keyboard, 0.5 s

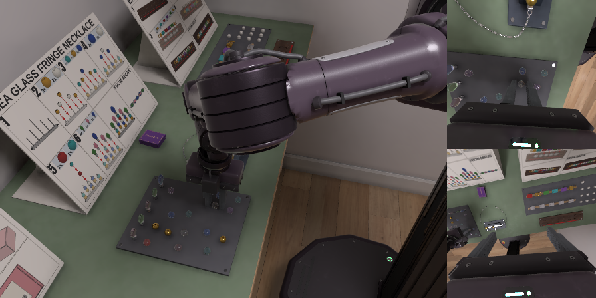R 9 363 981, 0 100 0, 35 0 94, 110. L -14 704 580, 0 100 0, 97 0 -26, 21. Camera 724, 0 68 73, 100 -1 0

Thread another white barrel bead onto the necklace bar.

L> f5 x21
